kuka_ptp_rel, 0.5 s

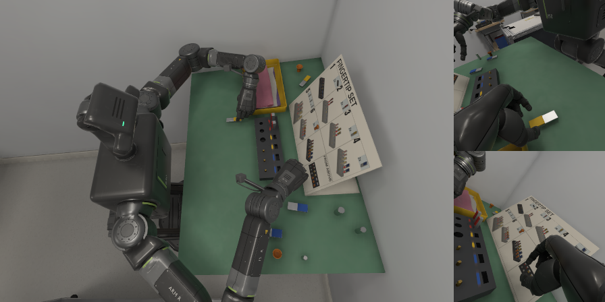R joints 91 51 -77 117 59 -43 35, 536 -69 131, 32 30 -90, 66 61 44, 9, tips 15 30 124, 15 64 125, 6 44 74, -10 40 66, -21 39 59. L joints 80 62 -67 98 124 -95 -52, 381 258 50, -34 5 -94, 14 99 0, 20, tips 14 -22 125, 15 -71 126, 6 -43 74, -10 -40 66, -22 -39 59. Torso joints 200. Base. Camera 394 -324 846, -9 46 -89, 99 -9 -14

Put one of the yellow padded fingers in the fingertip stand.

R: GRIP(9.4)
L: PTP_REL {A1 -1.45, A2 -0.09, A3 -0.33, A4 -0.24, A5 -0.98, A6 1.01, A7 -1.19}
